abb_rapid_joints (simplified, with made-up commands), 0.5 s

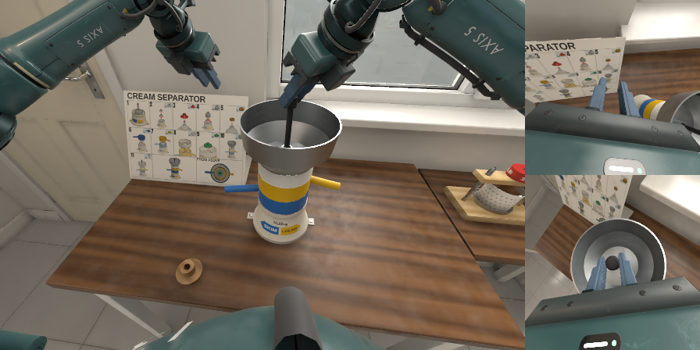R joints 95 25 -65 98 -97 85 26, 500 0 374, 39 43 -82, 73 -68 0, 22. L joints 97 39 -72 82 -103 81 24, 627 197 353, 54 -17 -82, -31 -95 -1, 22. Torso joints 337. Base. Camera 112 10 531, 73 9 -67, 12 -99 0
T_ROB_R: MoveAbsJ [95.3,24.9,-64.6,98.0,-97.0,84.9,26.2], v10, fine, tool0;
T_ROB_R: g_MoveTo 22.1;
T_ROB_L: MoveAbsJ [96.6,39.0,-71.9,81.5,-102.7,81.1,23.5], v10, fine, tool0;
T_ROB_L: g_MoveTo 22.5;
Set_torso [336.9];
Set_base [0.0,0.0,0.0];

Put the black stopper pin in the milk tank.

T_ROB_R: MoveAbsJ [92.1,25.9,-66.3,100.5,-99.6,82.3,27.0], v60, fine, tool0;
T_ROB_R: g_MoveTo 0.3;
T_ROB_L: MoveAbsJ [96.6,38.9,-71.9,81.4,-102.7,81.1,23.4], v10, fine, tool0;
